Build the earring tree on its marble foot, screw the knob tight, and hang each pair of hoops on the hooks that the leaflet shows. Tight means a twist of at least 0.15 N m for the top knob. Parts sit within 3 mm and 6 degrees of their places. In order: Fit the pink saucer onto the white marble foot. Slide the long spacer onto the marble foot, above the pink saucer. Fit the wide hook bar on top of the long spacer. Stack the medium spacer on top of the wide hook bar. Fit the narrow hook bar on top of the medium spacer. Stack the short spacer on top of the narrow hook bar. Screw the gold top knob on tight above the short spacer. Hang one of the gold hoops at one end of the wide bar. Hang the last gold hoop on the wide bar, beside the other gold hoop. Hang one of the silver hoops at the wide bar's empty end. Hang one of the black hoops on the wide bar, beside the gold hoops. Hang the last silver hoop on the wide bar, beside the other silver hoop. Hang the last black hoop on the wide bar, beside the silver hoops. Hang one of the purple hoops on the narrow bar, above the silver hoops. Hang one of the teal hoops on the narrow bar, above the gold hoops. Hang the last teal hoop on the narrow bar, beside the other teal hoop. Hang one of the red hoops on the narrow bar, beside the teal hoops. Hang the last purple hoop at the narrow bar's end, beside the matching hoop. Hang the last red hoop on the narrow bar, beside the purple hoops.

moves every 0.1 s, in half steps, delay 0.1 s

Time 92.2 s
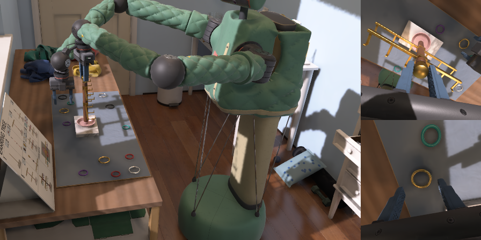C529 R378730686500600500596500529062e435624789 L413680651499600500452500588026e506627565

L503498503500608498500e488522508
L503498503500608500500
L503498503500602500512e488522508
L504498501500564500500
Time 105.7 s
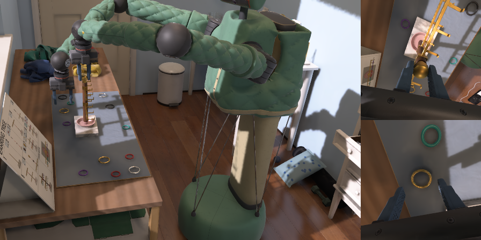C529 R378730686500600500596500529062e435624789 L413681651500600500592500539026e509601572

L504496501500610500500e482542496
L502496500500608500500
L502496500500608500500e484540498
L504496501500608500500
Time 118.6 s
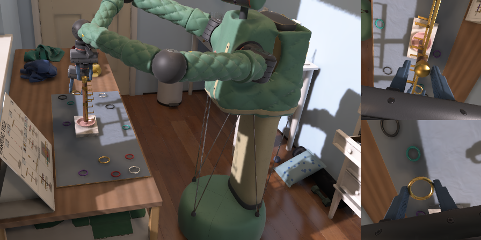C529 R394720698475597493593526527047e442615813 L413679651500600500404500471038e507621566

R596510503491500537500 L528450441
R594508474491500539500 L538478416
R586504448489502539500 L540516407500502498500e549528448
R573500422489502539500 L537542400e551532448
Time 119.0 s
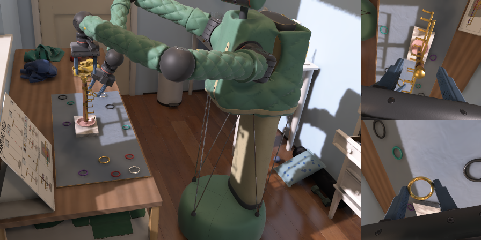C529 R414722699449585487582553523047e443618818 L417670641499600500405499469062e515619559

R558494409491502539500 L536550406e550534452
R546490398491500539500 L537556412e550540454
R539484394489500539500 L537560418e549546456
R530482394489500539500 L535566426500502500500e543546463
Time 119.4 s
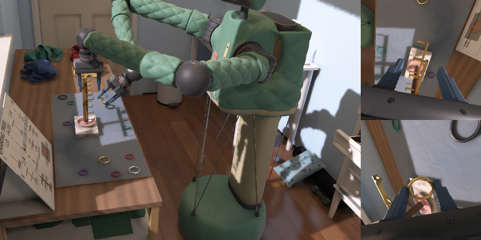C529 R426722680427566482564575517047e436623795 L425681621500600500405500470062e528625547

R527480391489500539500 L536574430e543544467
R525480393489498539500 L535578438e537546472
R524478388489498539500 L534584440e537546474
R523478392490498537500 L532584448e532546479
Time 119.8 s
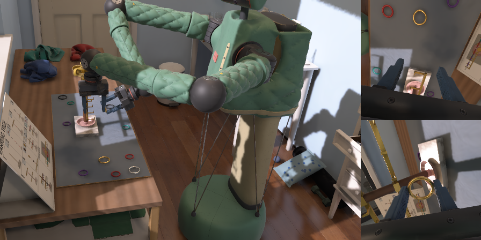C529 R432718656412541477540591511047e433628764 L432697605500600500404501470062e539634538

R523478390490498537500 L534588450e531546480
R522478394490498537500 L533588454500500502500e531542482
R515478401490498535500 L532586458e530540484
R492484426492498527500 L528574467e519538490
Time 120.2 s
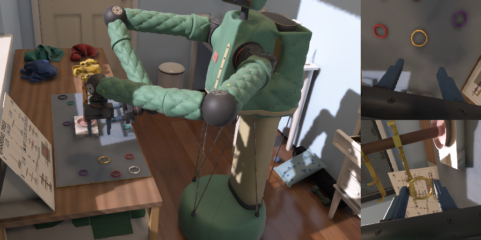C529 R437714632405514474514599504047e438632735 L439717593500600501404500471062e549642533

R471490456496500518500 L520552476e507530495
R473490484498500508500 L510524490
L506508499
hold
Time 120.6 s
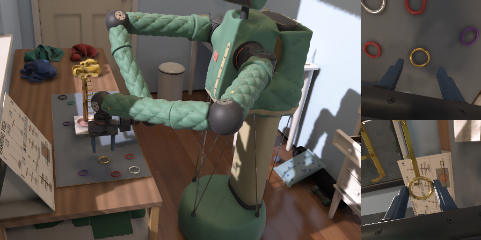C529 R433712620404500474500600500047e441633724 L443729587500600501404500471062e553647531

hold
hold
hold
hold
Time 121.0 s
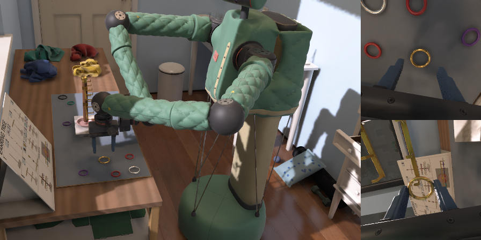C529 R433712621404500473500600500047e441633724 L444729587500600500404500470062e554647530

R501498504 L499496504
hold
hold
R502496502
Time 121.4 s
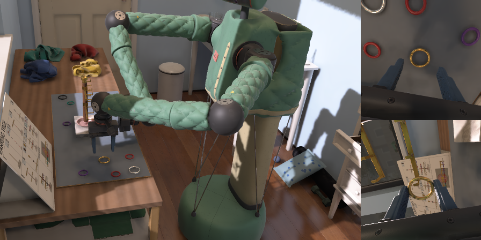C529 R433712621404500473500600500047e441633724 L443729588500600500404500470062e553647530

hold
R494496501
R482496498
R474496496
R470498495
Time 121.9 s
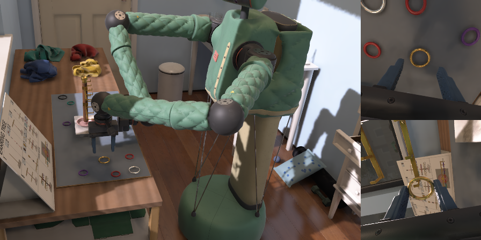C529 R431712620404500473500600500047e441633724 L443729587500600500404500470062e553647530

R476502497
R488510499
R498510500500500500511
R502504500
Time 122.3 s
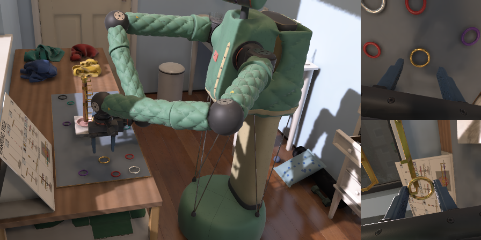C529 R426713619404500473500600500047e440635726 L443729588500600500404500470062e553647530

hold
hold
R515496507e505508489
R536496512e505506489
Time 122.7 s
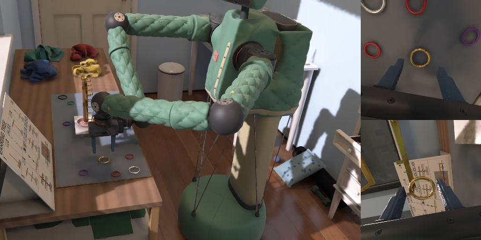C529 R426714619404500473500600500058e440636725 L443729587500600500404500470062e553647530

R549498530501500494504e496508507
R547502554504500481500e485500540
R533506581507500471500e478494569
R515508596510500467500e475490593
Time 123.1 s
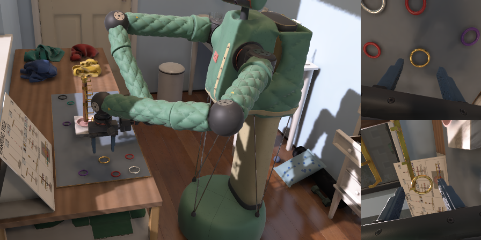C529 R434715625404507473506600502062e439634729 L443729587500600501404500470062e553647530

R503508601510502465500e472488613
R499508604510502463500e477488620
R495510603510500463500e484486624
R490510604510500463500e488484631
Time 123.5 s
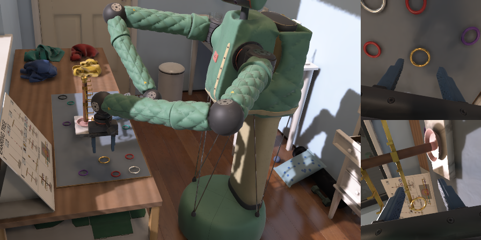C529 R436717645409532475531595509062e434630751 L443729588500600500404500470062e553647530

R485512603510500463500e497484631
R481510602510500463500e505482628
R479514600510500463500e510486627
R476510597510500463500e517486623
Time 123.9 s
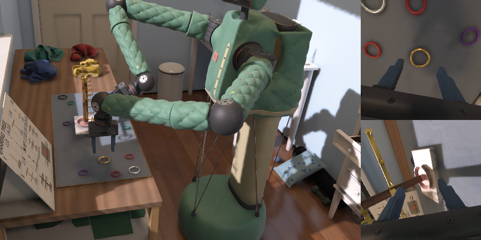C529 R433720667421557478555582516062e434626779 L443729588500600500404500470062e554648530

R476512597510500463500e522486620
R476514597510500463500e526490611
R477510593510500465500e528488601
R476510595510500463500e532490594
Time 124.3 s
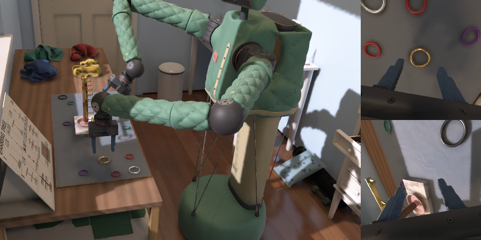C529 R428723687439577483574563522062e438622806 L443729588500600500404500470062e554648530

R478510597510500463500e534494592
R480510596510500463500e533504581 L502496502
R480512594510500463500e530534585
R482512594510500463500e529544580
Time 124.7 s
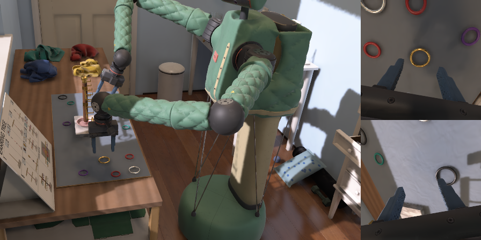C529 R423726707461592490588540526062e446620827 L443729588500600500404500470062e554648530

R484512597510500465500e528528564
R484510597510498465500e526516549
R487508583509498469500e519514535
R491506566508500475500e511514523
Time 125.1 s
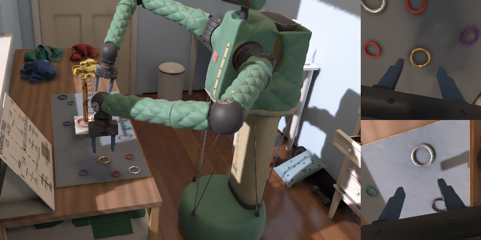C529 R419729728487599496595514529062e454626844 L443729588500600500404500470062e554648530

R495502540506500485500e501510504
R498500518502500492500
R501498504
hold
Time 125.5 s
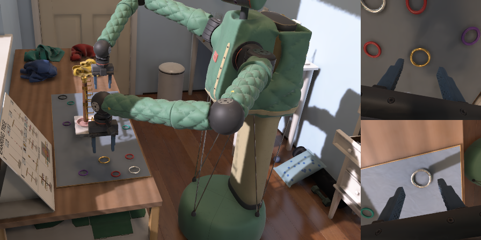C529 R417730737500600499596500529062e457627849 L443729588500600500404500470062e554648530

hold
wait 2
R502498498
hold
hold
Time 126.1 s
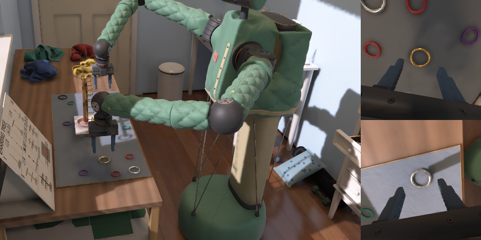C529 R418730737500600500596500529062e457627848 L443729588500600500404500470062e554648530

hold
R502522500502500500500 L504522501500502500500
R502548500e480538481 L504548501e480518508
R500554498e481556485 L504554501
R500542500e487548493 L502540500
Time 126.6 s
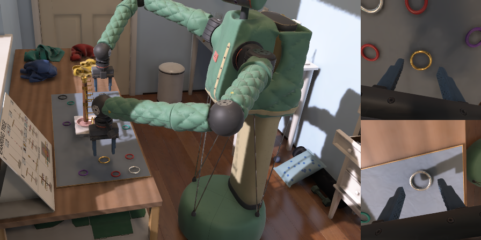C529 R418735737500600501596500529062e455630847 L444735588500600500404500471062e553649531

R502522502e490522490 L504522501
Re494508492
hold
R502498500500500500460 L502496500498500500460
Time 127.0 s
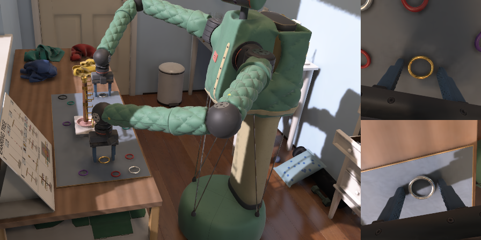C529 R417741737500600500596500529062e454636847 L444741588500600500404500471062e552651531

R502498500500500500460 L500498500498500500460
R502498500500500500460 L500498502500500500460
R502498500500500500460 L502498502500500500460
R502498500500500500490 L502498500500500500490
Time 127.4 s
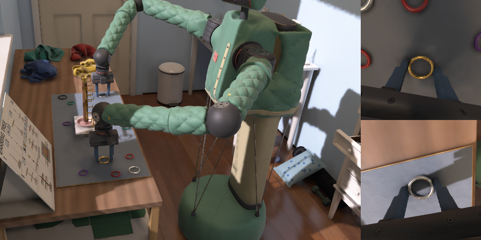C529 R418741737500600500596500529046e454636847 L444740588500600500404500471047e552651531

R502498500500500500490 L502498500500500500490
R502494500500500502490 L502494500500500502490
R502474498 L502474500
R500454498499500506500 L502454502499500506500
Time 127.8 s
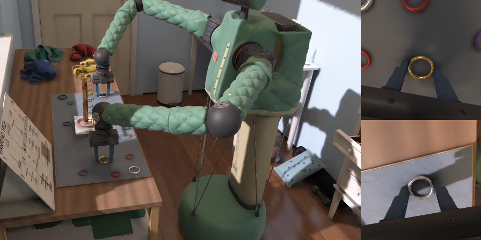C529 R418740737499600500596500529046e455636847 L444740588500600500404499471047e552651531

R500450490494500517500 L500448510496500518500
R499460479491500529500e502486500 L499456520491498529500
R501470469490500535500e496492491 L497464530490500537500
R501478461490500537500e489496483 L496472536489500539500
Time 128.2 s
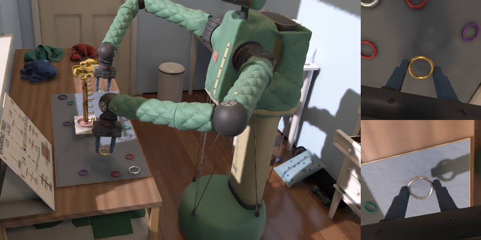C529 R417731733485599496595516529046e457633850 L443730591485599495406484471047e557649529

R501484459488500536500e488504481 L497480538490500537500
R499484459488500534500 L499480539490500535500
R501482459490500535500 L501478541490500537500
R504480458490500537500 L500476543490500537500e494512501
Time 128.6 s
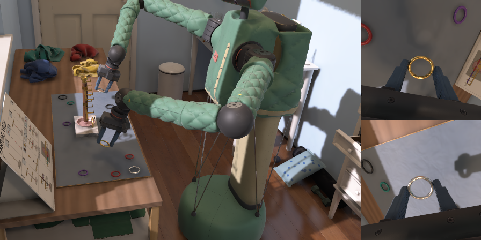C529 R417729726463592489588539527046e456632848 L443727597462592489412461473047e561649528

R505480458488500536500 L500480543490500537500e487512503
R504482458488500536500 L498482545490500537500
R503482460490502537500 L498482545488500536500
R504480458490500537500e471522454 L498480545488500536500
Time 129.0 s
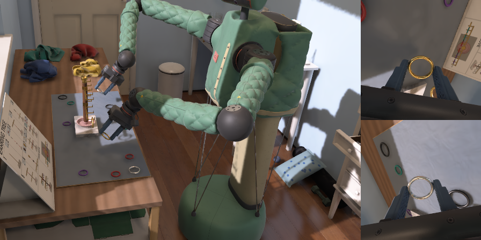C529 R417724715438576482573565522046e452636844 L442722608437575481428434478047e561652528

R503480460490500537500 L498482545490500537500
R505478458490500537500 L499482547489500539500
R507478461490500537500 L499484547490502537500
R507478461490500537500 L498482547488502536500
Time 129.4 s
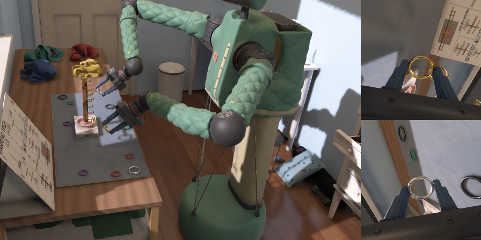C529 R418721706420556477553583516046e447641835 L442719617419554476449416484047e556658530

R507478461490500537500e472530442 L497482549488500536500e454542522
R507478461490500537500e473528438 L495482548490500537500e451540526
R507478461490500537500e474530436 L491480549489502539500e449536527
R505478462490502537500e475532439 L485480546488502536500
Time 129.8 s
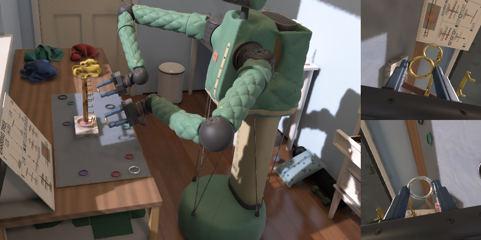C529 R419716697408531474529595509046e441647824 L440715627408529473473404491047e548667534

R498478463490502537500 L475478539488502536500
R490480465490500535500 L464478531490502535500
R480482473492500527500 L457484517492502525500
R475490484494500515500e492504473 L458490503e474502517
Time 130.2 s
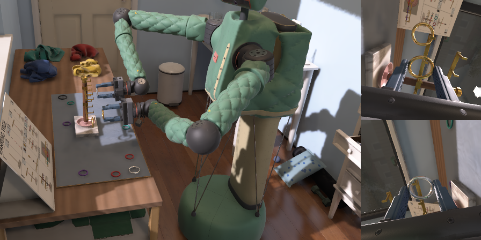C529 R417712689404505473504600502046e437653813 L434712634404503473497400499047e538674539

R483494494498500508500 L476494499499500504500e486496507
hold
hold
hold
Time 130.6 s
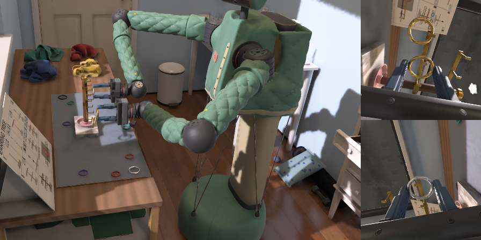C529 R414712688404499473499600500046e436653809 L429711634404499474501400500047e535674541

R488498497 L488498497
R477498495 L477498495
R471500493500500498500 L473500494
R473502494 L477502495
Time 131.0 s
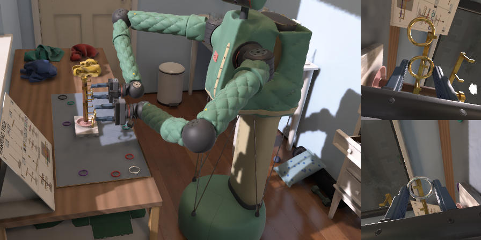C529 R411712687404500473500600500046e436653809 L426711633404500473500400500047e535674542

R484506496 L486506497
R494512499500500500512e496508489 L496510501500500500511e490504506
L500508502e491500504
hold
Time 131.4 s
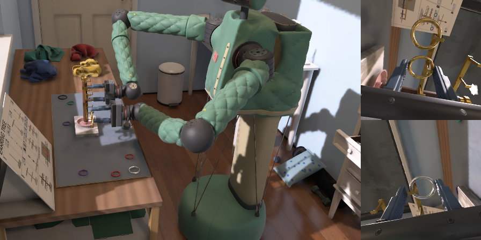C529 R407714686404500473500600501058e436654809 L423714632404500473500400500048e534675542

hold
R505498503 L505498503
R525498508 L525498508
R544500514500500498504e500508498 L545498510500500498504
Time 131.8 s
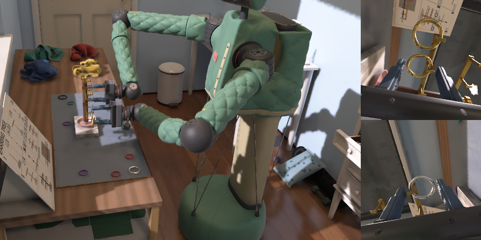C529 R408714686404500474500600501058e436653808 L423714633404500473500400500058e533674542

R546502515503500488500 L555502502503500486500
R537506510505502479500 L554506488506500473500
R528510511507502469500 L548510470510500467500e546466470
R524514512510502465500 L539512456510500465500e552460469
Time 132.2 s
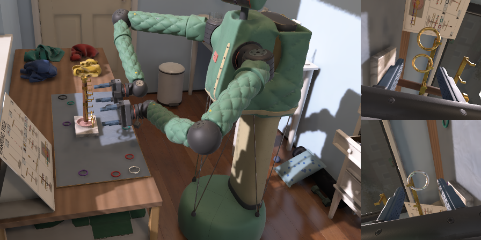C529 R417716689404512474511599503062e436654810 L434715631404513474487401497062e539674539

R522516511510502463500 L534512448510500465500e559460468
R522520509510502463500 L534514448510500463500e558462472
R520520511509500463500 L534514448510498463500e555462474
R520518513509500463500 L534512448510498463500e555460476
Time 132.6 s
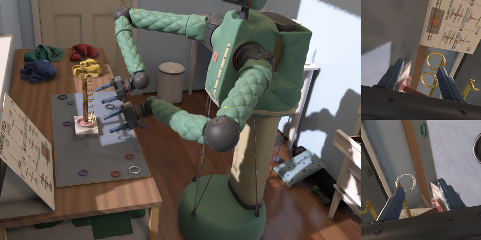C529 R421720691411539477538592510062e437651814 L442719620412540475462408489062e552665532

R519516515508500465500 L536510451510500465500
R519516515508500465500 L536510451510500465500
R519516517510500463500 L536512449510500463500
R518512519510500463500e506478518 L536510449510500463500
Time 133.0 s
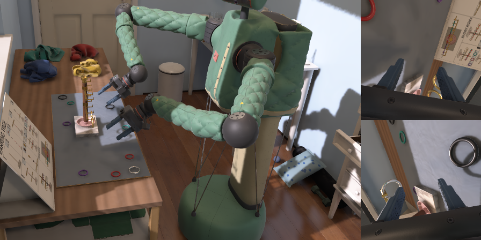C529 R425724693424562481560579516062e439648819 L449722609425562479440422483062e566657526

R516510518509498463500e507474514 L538510449509500463500e538468488
R516508518509498463500e507478514 L538510451509498463500
R514508522510500463500e506486512 L538508451510498463500
R514508522510500463500e505488513 L540510450510500463500
